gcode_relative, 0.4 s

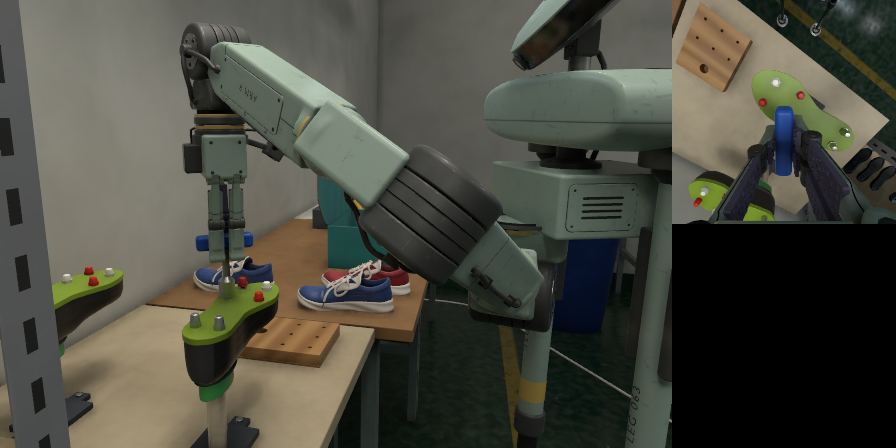R 632 -8 249, 0 0 -100, -22 97 0, 16. Camera 568 680 420, -12 -97 -21, -99 12 0

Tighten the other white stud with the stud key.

G91 G1 X0.2 Y0.1 Z2.7 A0.1 B0.0 C-16.8 S0.3
